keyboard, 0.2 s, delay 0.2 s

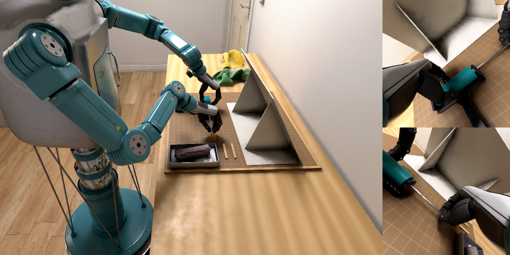R 80 596 808, 22 98 -2, 98 -21 6, 1, tips 16 39 124, 22 55 126, 4 55 125. L 77 591 998, -13 98 -12, -99 -13 -1, 29, tips 16 -24 124, 21 -67 125, 4 -68 125. Camera 638, 0 59 81, 100 0 0

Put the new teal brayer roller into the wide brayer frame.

R> w18 x1 L> r1 x15 thumb -1 1 1 index 1 0 0 middle -1 0 0
